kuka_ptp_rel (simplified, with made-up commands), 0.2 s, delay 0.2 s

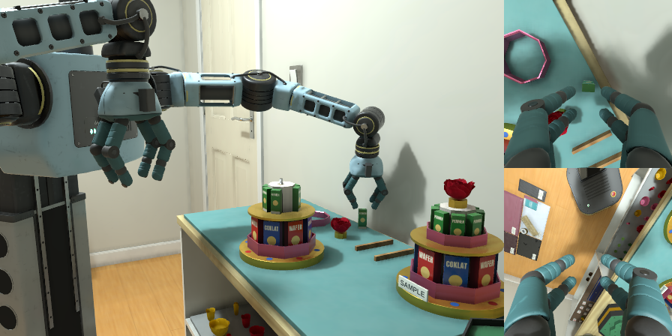R joints 99 66 -76 135 108 -103 3, 326 -202 277, 0 0 -100, 36 93 0, 35, tips 19 -26 131, 19 25 131, -19 26 131, -19 -26 131. L joints 93 39 -118 47 -82 77 23, 584 436 95, -6 20 -98, 97 26 0, 34, tips 18 25 131, 19 -25 131, -19 -25 131, -19 25 131. Torso joints 667. Base. Camera 724 -736 398, -36 92 -18, 93 36 -2

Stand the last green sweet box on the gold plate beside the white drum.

R: GRIP(34.8)
L: PTP_REL {A1 -1.49, A2 -0.76, A3 0.19, A4 -1.49, A5 0.13, A6 -0.96, A7 -0.43}
L: GRIP(25.9)
L: SET_thumb({thumb_x 0.0, thumb_y -4.4, thumb_z -0.9})
L: SET_index({index_x 0.0, index_y 7.1, index_z -2.0})
L: SET_middle({middle_x 0.0, middle_y 5.3, middle_z -1.1})
L: SET_ring({ring_x 0.0, ring_y -5.4, ring_z -2.3})
